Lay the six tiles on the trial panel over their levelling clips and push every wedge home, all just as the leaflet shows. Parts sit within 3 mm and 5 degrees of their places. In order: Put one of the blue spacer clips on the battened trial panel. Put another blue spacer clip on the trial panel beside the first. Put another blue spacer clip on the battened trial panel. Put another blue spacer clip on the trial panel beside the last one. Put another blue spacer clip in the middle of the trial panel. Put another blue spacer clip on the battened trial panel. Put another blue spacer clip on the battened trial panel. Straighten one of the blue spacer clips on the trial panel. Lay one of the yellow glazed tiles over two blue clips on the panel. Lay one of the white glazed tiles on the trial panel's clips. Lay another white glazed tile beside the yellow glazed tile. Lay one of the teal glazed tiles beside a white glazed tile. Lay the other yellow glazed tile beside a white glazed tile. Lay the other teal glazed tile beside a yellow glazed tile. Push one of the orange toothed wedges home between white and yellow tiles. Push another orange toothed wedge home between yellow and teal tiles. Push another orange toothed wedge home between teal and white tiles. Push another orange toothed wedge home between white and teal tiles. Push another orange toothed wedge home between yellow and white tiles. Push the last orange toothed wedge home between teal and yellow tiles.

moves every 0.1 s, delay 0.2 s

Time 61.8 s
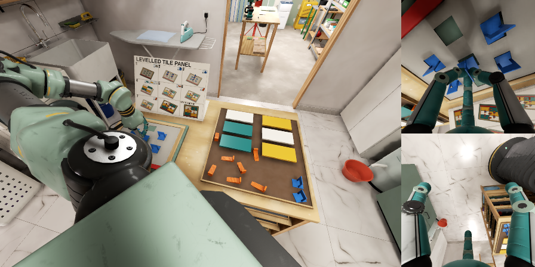C550 R640593194500600500435500576142t500418647i571541647m429541647e606534132 L431643370508599507403506524001t500510647i506496646m493496646e391542322 E550550

hold
L500503499501499501500t501490495i495508496m506509495
L500506499502498503500
L500506499
L499503499
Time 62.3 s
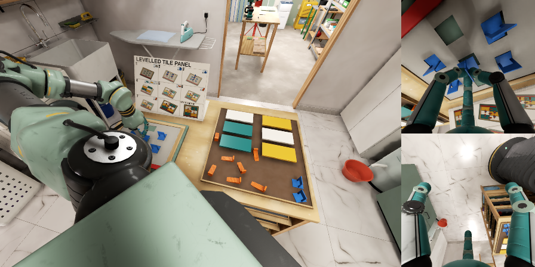C550 R640593194500600500435500576142t500418647i571541647m429541647e606534132 L431643370507599507403505524001t500510647i506496646m493496646e392542323 E550550

L497501497500499500500
L495500496
L496500497498499503500
L500500499497500506500
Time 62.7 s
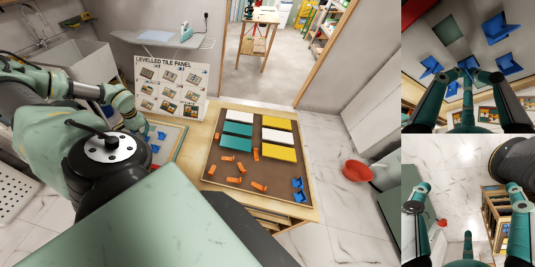C550 R640593194500600500435500576142t500418647i571541647m429541647e606534132 L431645370505599509403503523001t500510647i507496646m493496646e392542324 E550550

L503502501496500508500
L504502502496500508500t501492496i496506497m504506497
L503501502497500505500t500497499i498502499m501502499
L503500501498500503500t500501500i501500500m499500500
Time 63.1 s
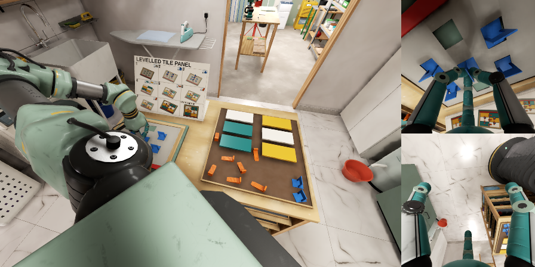C550 R640593194500600500435500576142t500418647i571541647m429541647e606534132 L431646370499600506402498522001t500510647i507496646m493496646e394543327 E550550

Lt500502500i502499500m498499500
Lt500503500i503499500m497499500
Lt500504500i504498500m496498500
Lt500506499i507496500m493496500
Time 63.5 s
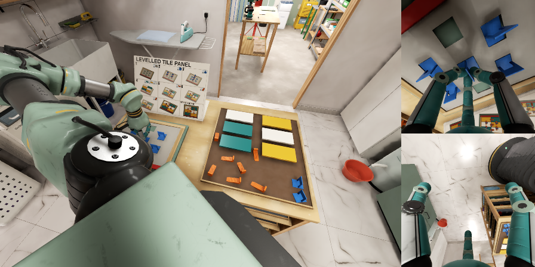C550 R640593193500600500435500576142t500418647i571541647m429541647e606534132 L432646370494600503403494522004t500512647i507495646m492495646e396544330 E550550

L500499500t500504499
hold
hold
L499494499
